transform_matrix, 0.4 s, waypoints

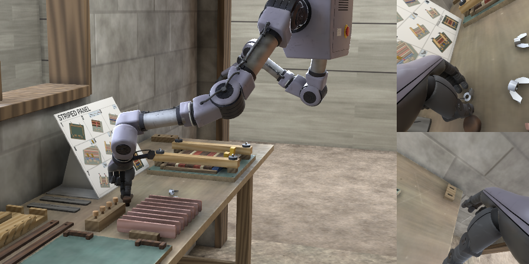R 480 -339 237, 0 0 -100, 100 0 0, 96, tips 15 -12 123, 26 105 124, 5 106 125, -16 106 122, -40 102 103. L 427 525 23, 0 0 -100, -64 77 0, 30, tips 15 -24 125, 22 -69 125, 5 -69 125, -11 -40 66, -27 -38 59. Base. Camera -613 2029 597, 46 -87 -20, -88 -47 1
right matrix: 0.000 1.000 0.000 0.480 1.000 0.000 0.000 -0.339 0.000 0.000 -1.000 0.237; gripper: 0.096; thumb: 0.015 -0.012 0.123; index: 0.026 0.105 0.124; middle: 0.005 0.106 0.125; ring: -0.016 0.106 0.122; little: -0.040 0.102 0.103
left matrix: -0.769 -0.639 0.003 0.427 -0.639 0.769 0.002 0.525 -0.004 0.000 -1.000 0.023; gripper: 0.030; thumb: 0.015 -0.024 0.125; index: 0.022 -0.069 0.125; middle: 0.005 -0.069 0.125; ring: -0.011 -0.040 0.066; little: -0.027 -0.038 0.059
base: 0.000 0.000 0.000

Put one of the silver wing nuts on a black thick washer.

left matrix: -0.686 -0.728 -0.004 0.428 -0.728 0.686 -0.001 0.522 0.004 0.002 -1.000 0.014; index: 0.023 -0.070 0.125; little: -0.027 -0.037 0.059
base: 0.000 -0.001 0.000
